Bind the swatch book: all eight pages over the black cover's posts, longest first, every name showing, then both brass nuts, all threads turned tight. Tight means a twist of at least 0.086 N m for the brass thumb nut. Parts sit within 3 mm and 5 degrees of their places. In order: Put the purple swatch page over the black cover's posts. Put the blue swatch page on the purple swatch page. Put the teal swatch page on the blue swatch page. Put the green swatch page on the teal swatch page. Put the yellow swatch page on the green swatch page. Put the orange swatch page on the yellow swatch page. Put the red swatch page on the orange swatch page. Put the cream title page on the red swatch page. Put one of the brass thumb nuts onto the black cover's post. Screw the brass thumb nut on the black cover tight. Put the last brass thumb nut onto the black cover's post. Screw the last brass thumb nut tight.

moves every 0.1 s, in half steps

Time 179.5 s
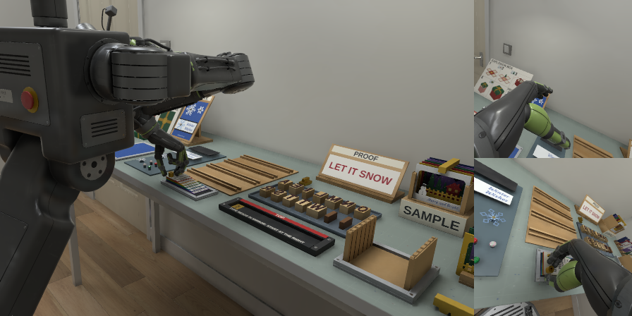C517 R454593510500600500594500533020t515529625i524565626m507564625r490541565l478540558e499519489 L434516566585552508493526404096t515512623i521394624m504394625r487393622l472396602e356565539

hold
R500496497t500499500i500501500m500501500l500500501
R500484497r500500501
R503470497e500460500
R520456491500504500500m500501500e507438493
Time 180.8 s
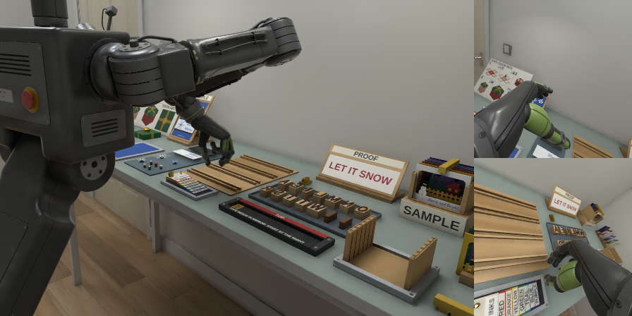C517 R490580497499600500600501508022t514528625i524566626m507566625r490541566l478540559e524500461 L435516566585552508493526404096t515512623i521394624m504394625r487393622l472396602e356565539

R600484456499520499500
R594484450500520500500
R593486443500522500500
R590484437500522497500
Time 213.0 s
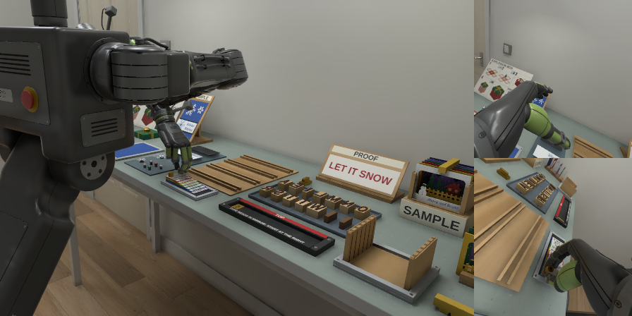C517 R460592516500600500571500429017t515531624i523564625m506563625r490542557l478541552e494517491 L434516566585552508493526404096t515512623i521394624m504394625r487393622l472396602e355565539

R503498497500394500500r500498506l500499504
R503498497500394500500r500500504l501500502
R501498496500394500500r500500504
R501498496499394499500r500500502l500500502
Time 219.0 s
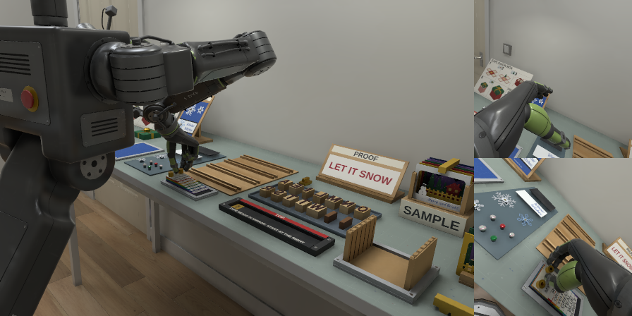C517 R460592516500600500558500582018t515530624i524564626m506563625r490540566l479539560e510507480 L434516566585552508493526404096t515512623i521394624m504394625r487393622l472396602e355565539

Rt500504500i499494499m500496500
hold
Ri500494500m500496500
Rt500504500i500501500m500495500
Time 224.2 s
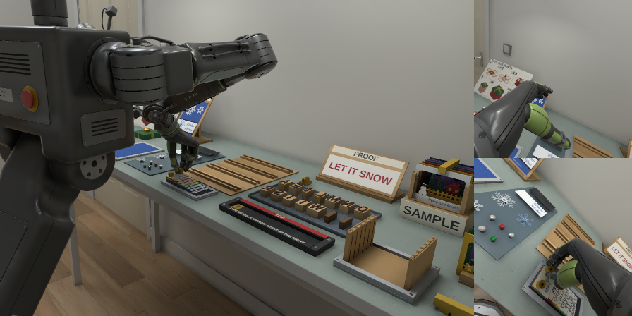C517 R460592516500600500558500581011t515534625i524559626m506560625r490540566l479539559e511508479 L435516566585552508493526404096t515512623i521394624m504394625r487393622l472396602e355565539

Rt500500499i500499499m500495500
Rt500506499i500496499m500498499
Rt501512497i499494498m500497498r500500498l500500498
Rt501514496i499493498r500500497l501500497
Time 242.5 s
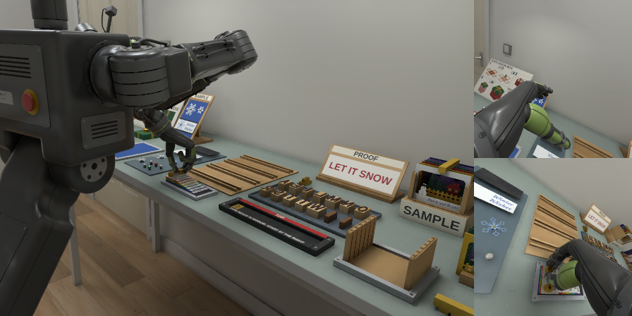C517 R460593516500600500591500542011t515533625i524559626m507558626r490540567l478539560e499506488 L434516566585552508493526404096t515512623i521394624m504394625r487393622l472396602e356565540

Rt501507498i499498499m499497498r500500499l501500499
Rt501514496i499496498m499495497r500500497l501500497
Rt501516495i499494498m499494497
R500498497500508500500t501514496i499493498r500500497l501500497
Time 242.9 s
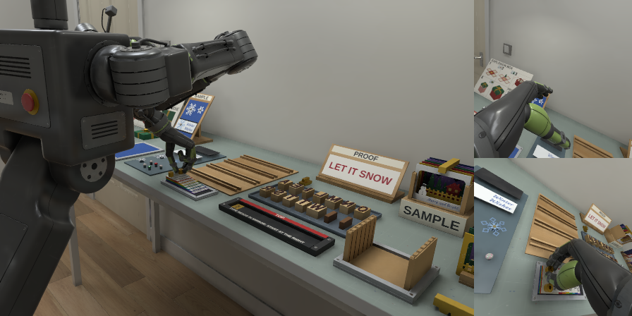C517 R460593516500600500591500542008t515535624i524559625m506558625r490540564l479539557e499506488 L434516566585552508493526404096t515512623i521394624m504394625r487393622l472396602e356565540

R499498499500534500500m500493497r500500497l501501497
R499498499500562500500r500500497
R499498499500584500500i498492497r500500497l500500498
R500498500501596499500r500500497l500500498
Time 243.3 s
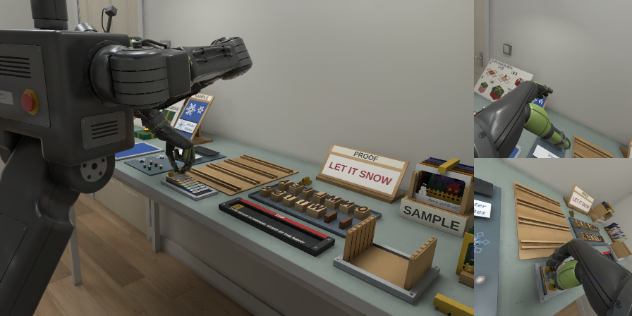C517 R460593516500600500600500501007t514536624i524558625m506557625r490540561l479540554e496511490 L434516566585552508493526404096t515512623i521394624m504394625r487393622l472396602e356565540

R500498500501602499500
R500498500501602501500e487516507
R500498500501602501500t504512496i499494498r500501498l500501499
R500498500503600500500
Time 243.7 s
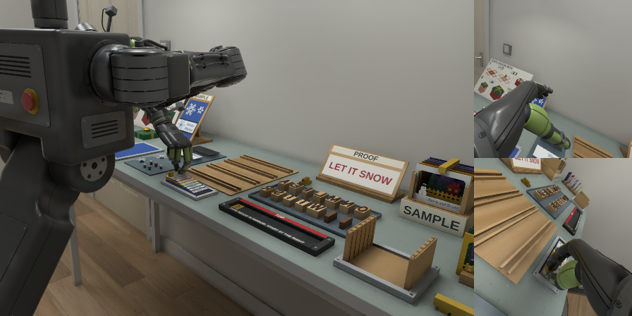C517 R460593516500600500573500432007t514536624i524558625m506558626r490540558l479540553e494517492 L434516566585552508493526404096t515512623i521394624m504394625r487393622l472396602e356565540

R500500500500602500500e520524489
R500498500500598500500i498493497r500501499l500501499
R500498500501584501500
R501498499501564501500t502510497r499501499l500501499
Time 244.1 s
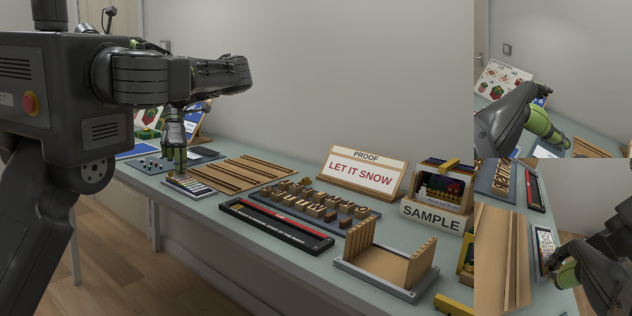C517 R460593517500600500510500401007t515536624i524559625m506557625r490541557l478541551e499521489 L435516566585552508493526404096t515512623i521394624m504394625r487393622l472396602e356565540

R500498497500534500500t502507498i499494498m500495498r499501499
hold
Rm500496498r500502499
hold
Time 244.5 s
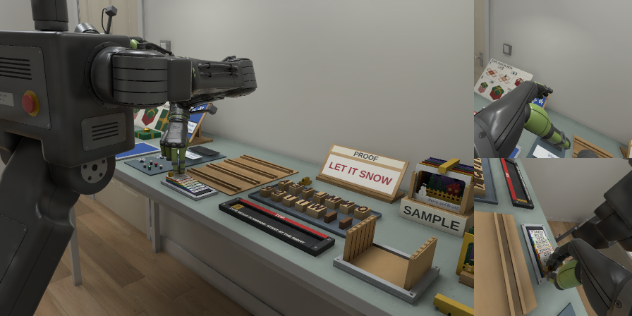C517 R460593517500600499495499400007t515536624i524559625m506557625r490542556l478542551e501522488 L435516566585552508493526404096t515512623i521394624m504394625r487393622l472396602e356565540

Rt502510497i498493498m500495498
R501498499503498500500t501506498i499495499m500497499
R501498499503492500500t500501500i500499500m500499500r500499500
R500498497500482500500t500498500i500501500m500501500
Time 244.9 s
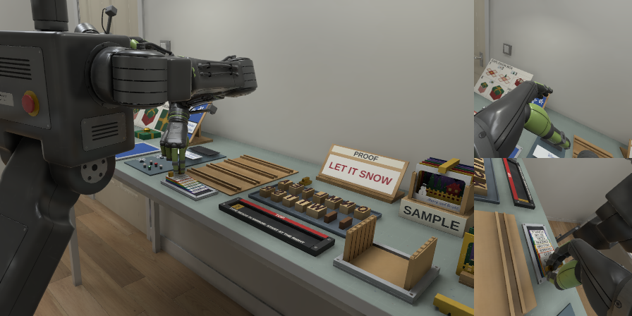C517 R460593517500600501498501400008t515536624i525559626m506558626r490543556l478542551e501522488 L434516566585552508493526404096t515512623i521394624m504394625r487393622l472396602e356565540

R500498497500462500500t500496500i500503500m500503500
R500498497500440500500t500496500i500504500m500504500
R501498496500418500500m500504500
R501498496500404500500m500503500r500500501
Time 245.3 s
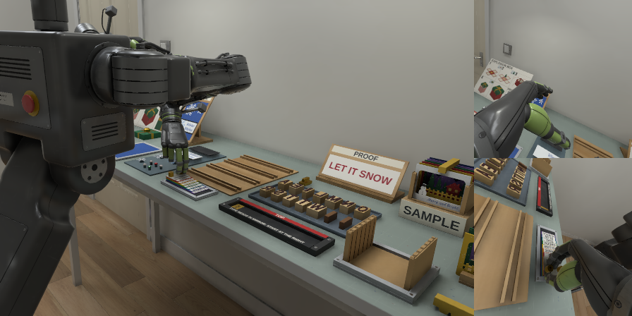C517 R460593516500600500540500408016t515531624i525563626m506561626r490542556l478542551e496520490 L434516566585552508493526404096t515512623i521394624m504394625r487393622l472396602e356565540

R500498494500400500500i499500500m500503500r500500503l500499501e476468513
R501498496500400500500t500499500r500499504l501498505
R501498496500402500500r500498507l500498504
R501498496500402500500r500499505l500500504
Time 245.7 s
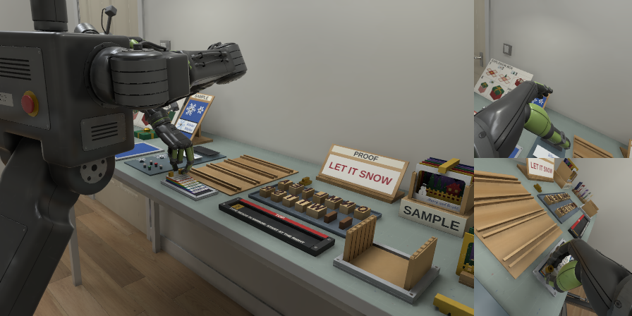C517 R460593516500600500592500460018t515530624i524563626m506564626r490541561l478540555e494513492 L434516566585552508493526404096t515512623i521394624m504394625r487393622l472396602e356565540

R503498497500400500500r500500504l500499504
R503498497500406500500r500500502l501499504
R500498497500420500500r500500502
R499498496500438500500e523486486
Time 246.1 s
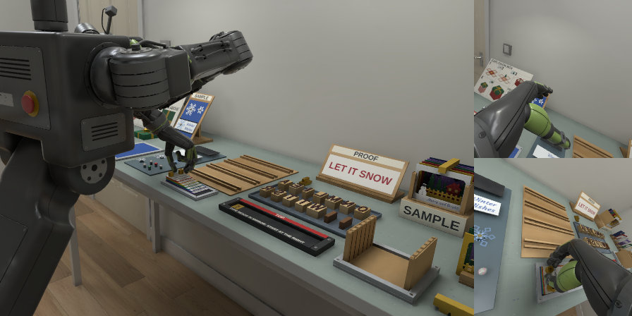C517 R460593516500600500596500528019t515530624i524563626m506564626r490540565l479539559e497506489 L435516566585552508493526404096t515512623i521394624m504394625r487393622l472396602e356565540

R500498497500468500500r500500501
hold
R500498497501500499500
R500496497
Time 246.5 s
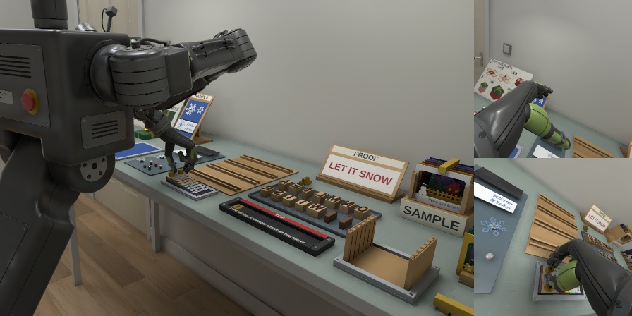C517 R460593516500600500591500541019t515530624i524563626m506564626r490540566l479539559e499506488 L434516566585552508493526404096t515512623i521394624m504394625r487393622l472396602e356565540

hold
Rt500504501i500494500m500494500
Rt500504501
Rt500505500i500494500m500494500
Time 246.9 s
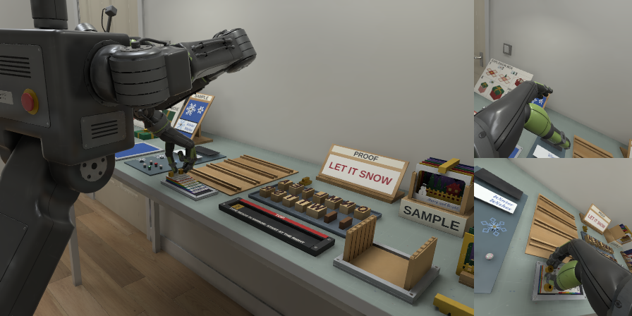C517 R460593516501600500591499541012t515533625i524560626m506560626r490540566l479539559e499506488 L434516566585552508493526404096t515512623i521394624m504394625r487393622l472396602e356565540

Rt500507499i500499499m500494499
Rt500502499m500496499
Rt500507498i499495498
Rt501511496i499492498m499495497r500500497l500501498
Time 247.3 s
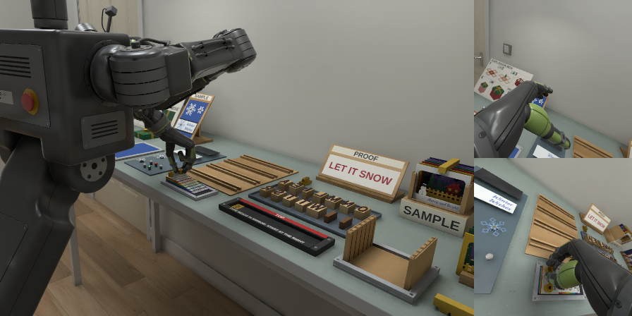C517 R460593516501600500591499541009t515534625i524559625m507558626r490540566l479539559e499506488 L434516566585552508493526404096t515512623i521394624m504394625r487393622l472396602e356565540

Rt501512496l501500497
R500498497500508500500r500500497l501500497
R500498497500534500500r500500497l501501498
R499498499501560501500m500495498r500500497l500500498
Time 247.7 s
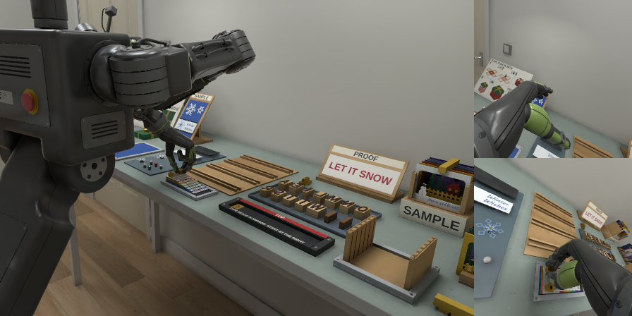C517 R460593516501600500595499531007t515536624i525557625m506557625r490540562l479539556e498507489 L434516566585552508493526404096t515512623i521394624m504394625r487393622l472396602e356565540

R499500501501582501500m500494497r500500497l500500498
R500500500500596500500t502511496r500500497l500500498
R499498499500602500500t503513496i498494498m500493497l500501498
R499498499500602500500t503514496i498493498r500501498l500501498
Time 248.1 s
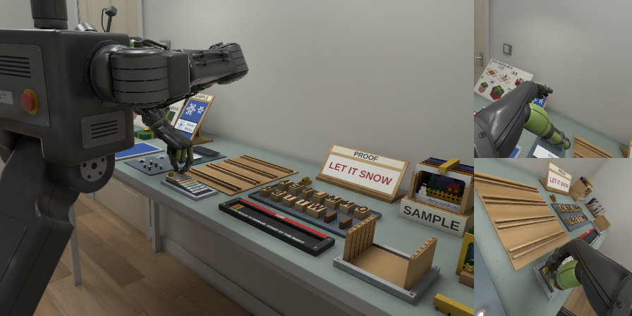C517 R460593516500600500593500464006t515536624i525557625m506558625r490540559l479540553e494515492 L434516566585552508493526404096t515512623i521394624m504394625r487393622l472396602e356565540

R500500500500602500500r500501498l500501498e497516503
R500498500501602501500i498492497e503506500
R500498500503602500500m499492496r499501499l500501499
R500500500500598500500
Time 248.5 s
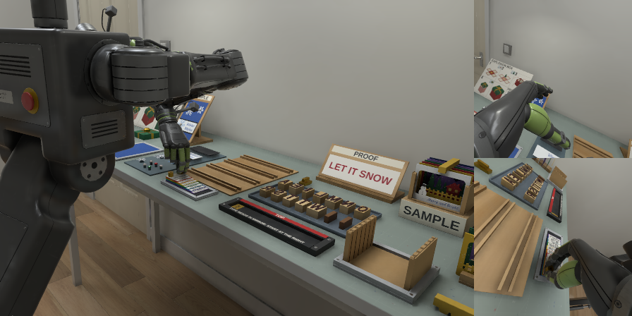C517 R460593516500600500542500409006t515537624i525557626m506558625r490541557l478541551e495518491 L434516566585552508493526404096t515512623i521394624m504394625r487393622l472396602e355565540

R500498500500584500500
R501498499501564501500r500502499
R500498497501534501500
hold
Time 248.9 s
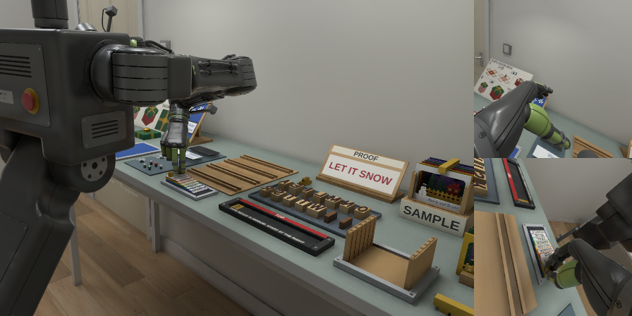C517 R460593516500600500495500400006t516537624i525557626m506557625r490543556l478542551e501521488 L435516566585552508493526404096t515512623i521394624m504394625r487393622l472396602e355565540

hold
R499500499500492500500t500512496m500494497
R499498499500482500500t500505498i499496499m500497499
R500498497501462499500t500499500i500501500m500501500
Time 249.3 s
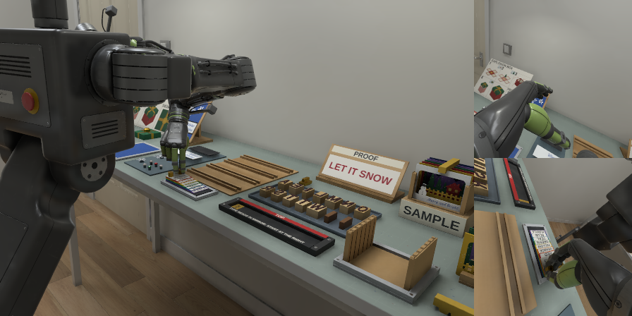C517 R460593517500600499499499400006t516536624i525558626m506557625r490543556l478542551e500521488 L435516566585552508493526404096t515512623i521394624m504394625r487393622l472396602e355565540

R499498496503440500500t500497500i500503500m500503500
R499498496500418500500t500496500i500504500m500505500
R501498496500406500500t499494500i500505499m500507500r500499502l500499502e473476516
R501498496500400500500t499496500i499505499m500504500r500498506l501497503
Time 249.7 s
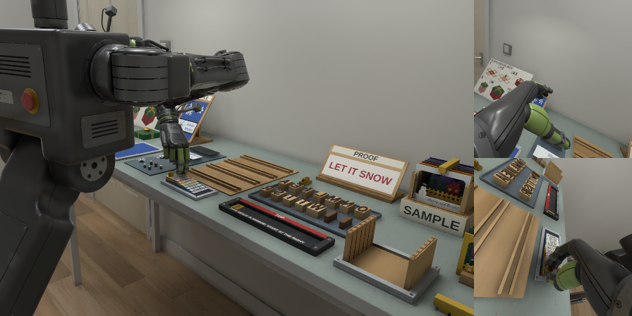C517 R460593516500600500552500415015t516532624i525562626m506562625r490543556l478541551e495518491 L434516566585552508493526404096t515512623i521394624m504394625r487393622l472396602e355565540

R501498496500400500500i499502500r500499504l501498505
R501498496499400499500m501500500r500498506l500499503
R503498497500400500500r500499505l500500502
R503498497500400500500i500499500r500498503l500500502
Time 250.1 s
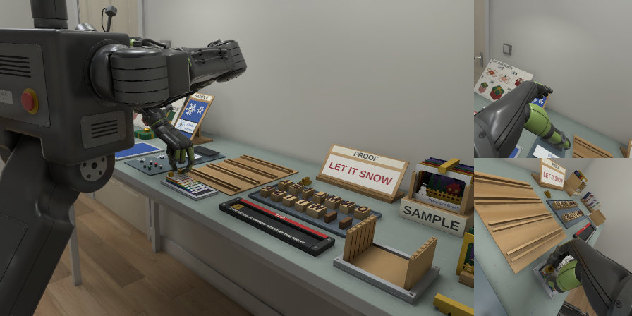C517 R460593516500600500597500474020t515530624i524564626m506564625r490540564l478539556e494511492 L434516566585552508493526404096t515512623i521394624m504394625r487393622l472396602e356565540

R503498497500404500500r500500502
R501498496500416500500l501500502
R499498496500432500500r500500501e525492483
R500498497500462500500l500500502
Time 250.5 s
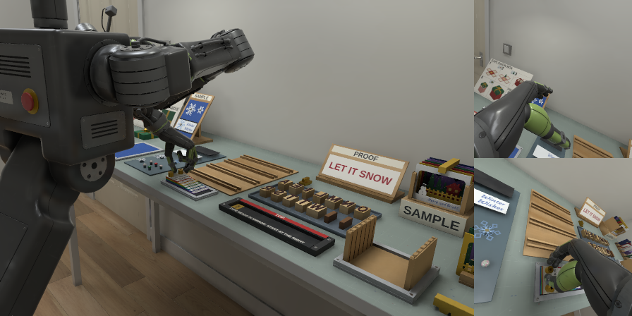C517 R460593516500600500593500537019t515530624i524564626m507564625r490540566l479539558e498506488 L434516566585552508493526404096t515512623i521394624m504394625r487393622l472396602e356565540

R500498497
Rl500500501e504506499
hold
hold
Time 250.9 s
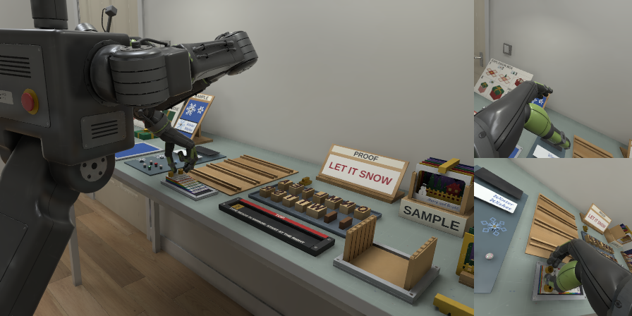C517 R460593516500600500591500541019t515530624i524564626m507564625r490540566l479539559e500507488 L434516566585552508493526404096t515512623i521394624m504394625r487393622l472396602e356565540

Rt500505500i500494500m500495500
hold
Rt500505500i500494500m500495500
Rt500505500i500494500m500495500
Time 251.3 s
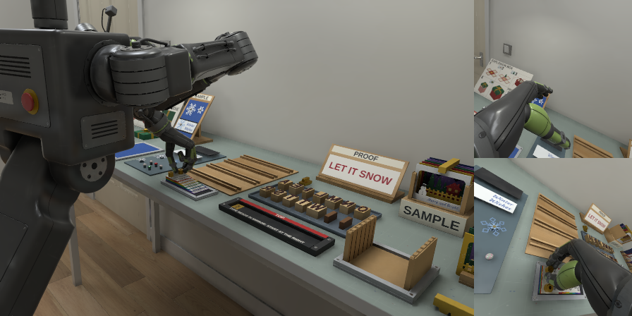C517 R460593516500600500591500541011t515533625i524559626m507560625r490540566l479539559e500507488 L434516566585552508493526404096t515512623i521394624m504394625r487393622l472396602e356565540

Rt500501500i500498500m499500500
Rt500505498i499497498m500498499
Rt501510497i498495498m500497498r500500497l500500498
Rt501511497i498494498m500496498l501500497
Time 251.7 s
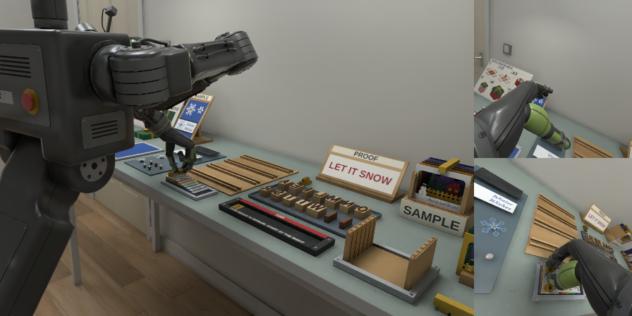C517 R460593516500600500591500541010t515534625i524558626m506559625r490540566l479539559e500507488 L434516566585552508493526404096t515512623i521394624m504394625r487393622l472396602e356565540

R500498497500504500500i499493498m499495498r500500497
R500498497500528500500t501510497r500500497l501501497
R500498500500554500500m500495498r500500497
R500500500501578499500r500500497l500500498
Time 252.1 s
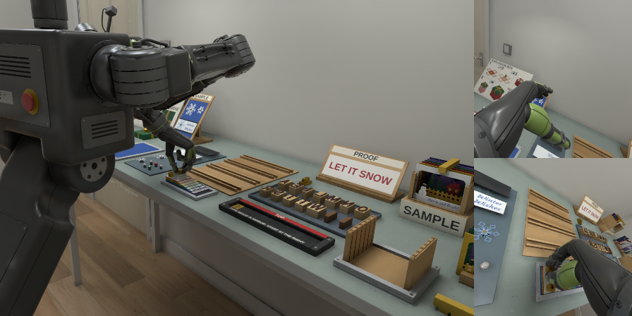C517 R460593516500600500598500522007t514535624i525557626m506558625r490540561l479540555e498510489 L434516566585552508493526404096t515512623i521394624m504394625r487393622l472396602e356565540

R499500499501596499500i498494498r500500497l500500498
R499498499500602500500
R500498500500602500500t503509497r500501498l500501498e483512509
R500498500501600501500
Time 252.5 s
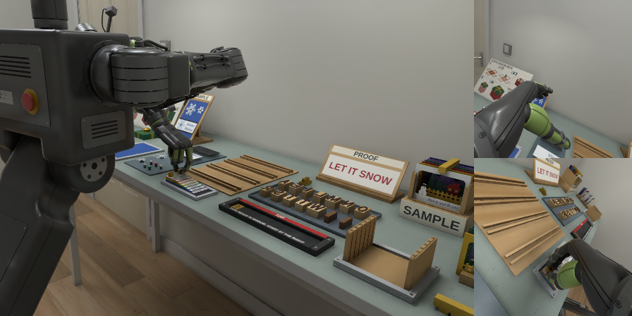C517 R460593516500600500587500450007t513536624i524557626m506558625r490540558l479540553e494516492 L435516566585552508494526404096t515512623i521394624m504394625r487393622l472396602e356565540

R499498499503602500500
R501498499500602500500t504508498r499501499l500501499e518524490
R501500499500600500500
R500498500501586501500
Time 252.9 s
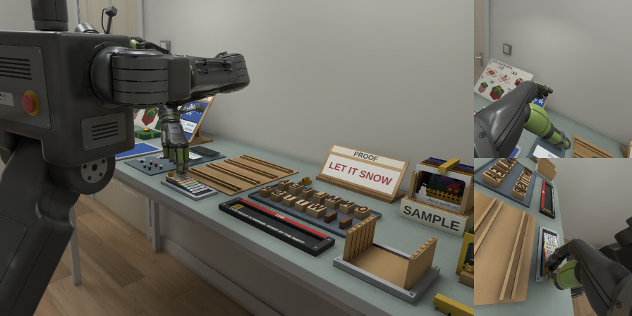C517 R460593516500600500537500407007t514536624i524558626m506559625r490541557l478541552e497520490 L435516566585552508493526404096t515512623i521394624m504394625r487393622l472396602e356565540

R500498500501570501500i498493497r500501499
R500498497500540500500
R500500497
hold
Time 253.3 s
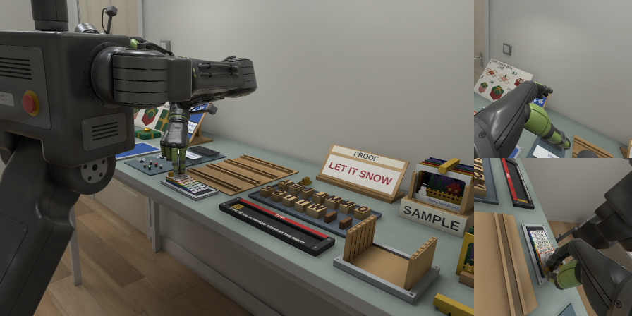C517 R460593516500600499495499400007t515536624i524558625m506558625r490542556l478541551e501522488 L435516566585552508493526404096t515512623i521394624m504394625r487393622l472396602e356565540

R499498499501500501500
hold
hold
R499498499500492500500t502506498i499495498m500497499r500501499
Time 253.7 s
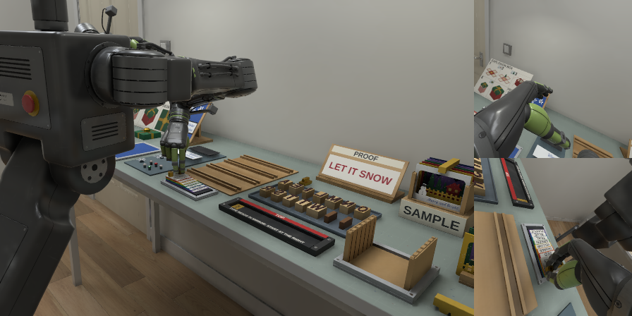C517 R460593517500600500495500400007t515536624i524558625m506558625r490542556l478541551e501522487 L435516566585552508493526404096t515512623i521394624m504394625r487393622l472396602e356565540

R499498499500484500500t501502500i500498500m500499500r500501500
R500498497501464499500t500499500i500501500m500501500r500499500
R500498494501442499500t500497500i500503500m500503500r500499500
R500498494500420500500t499495500i500504500m500505500
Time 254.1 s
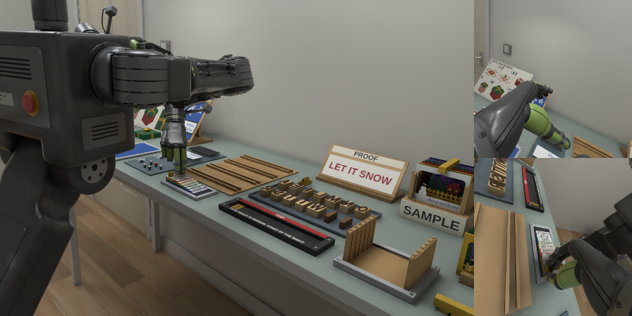C517 R460593516500600500520500402011t516534624i525560626m506559625r490542556l478541551e498521489 L434516566585552508493526404096t515512623i521394624m504394625r487393622l472396602e356565540

R500498497500406500500i499503500m500504500e472474517
R500498497500400500500i499503500r500500502l500499501
R501498496500400500500t500499500
R503498494500400500500r500499506l501498505
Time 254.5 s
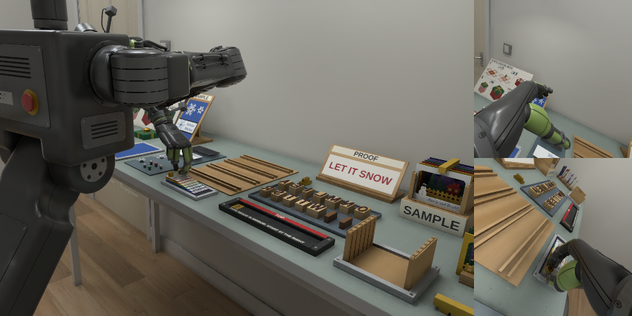C517 R460593516500600500580500440018t515530624i524564626m506563625r490541558l478541552e494515492 L434516566585552508494526404096t515512623i521394624m504394625r487393622l472396602e356565540

R503496497500400500500r500499504l501499504
R503498497500402500500i500499499
R503498497500404500500r500500502l500500502
R501498496500416500500
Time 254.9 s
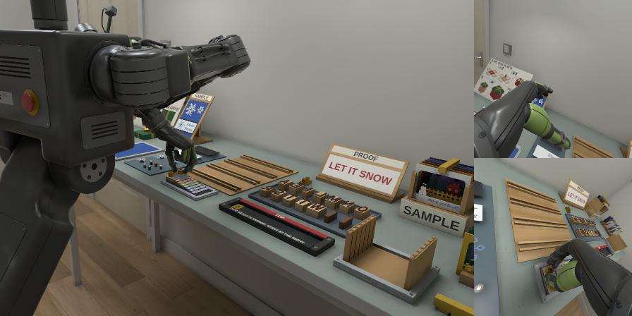C517 R460593516500600500599500511018t515530624i524563625m506563625r490540562l479539556e496508490 L434516566585552508493526404096t515512623i521394624m504394625r487393622l472396602e356565540

R499498496500434500500r500500502l500500502
R500498497500462500500r500500502l500500502e516496490
Rr500500502
R500500497500498500500r500500502
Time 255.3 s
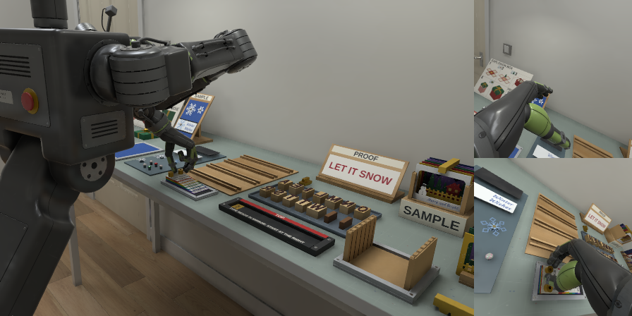C517 R460593516500600500591500541018t515530624i524563625m506563625r490540565l478539559e499506488 L434516566585552508493526404096t515512623i521394624m504394625r487393622l472396602e355565540

Rl501500501
R500498497t500505500i500497500m500495500
hold
Rt500505500i500497500m500495500
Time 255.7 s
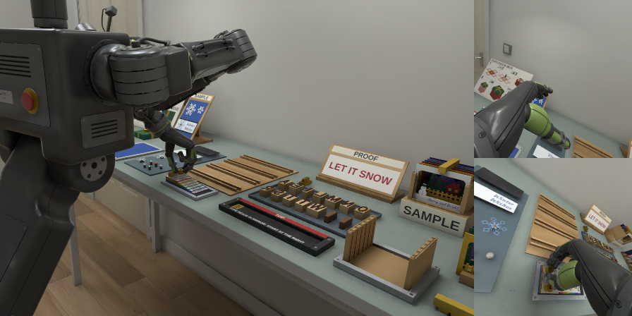C517 R460593516500600500591500542012t515533625i524561625m506560625r490540566l479539560e499506488 L434516566585552508493526404096t515512623i521394624m504394625r487393622l472396602e355565540

Rt500505500i500496500m500495500
Rt500500499m500499500
Rt500502499i500501500m500499499
Rt501507498i499500500m500497499r500500499l500500499
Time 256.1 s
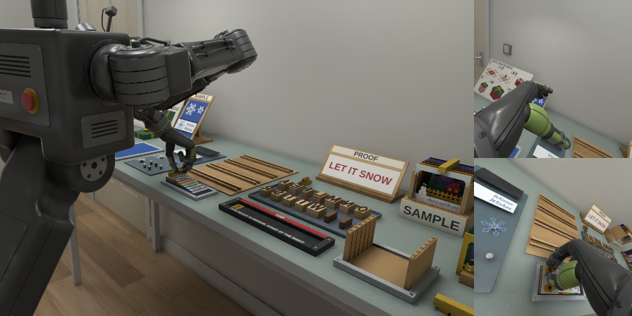C517 R460593516500600500591500542010t515534624i524560625m507558625r490540566l479539560e499506488 L434516566585552508493526404096t515512623i521394624m504394625r487393622l472396602e355565540

Rt501511497i499498499m500495498r500500497l500500497
R500498497500506500500i499496499
R501498499500528500500m499495498r500500497l501500497
R500498500500556500500r500500497l501501498
